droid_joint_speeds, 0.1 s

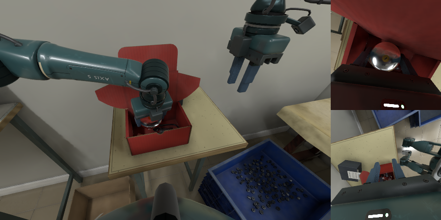R joints 132 42 -109 100 -59 94 -49, 425 -192 222, 1 1 -100, -97 -23 -1, 35. L joints 107 20 -103 109 -96 86 -68, 442 53 67, 31 14 -94, 41 -91 0, 77. Torso joints 323. Base. Head 0 41. Camera 114 0 399, 75 0 -66, 0 -100 0

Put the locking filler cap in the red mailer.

[0.00, 0.00, 0.00, 0.00, 0.00, 0.00, 0.00, 0.69, -0.14, -0.03, -0.12, 0.02, -0.17, -0.10, 0.09, 0.39, 0.001, 0.000, 0.000, 0.00, 0.00, 0.00]
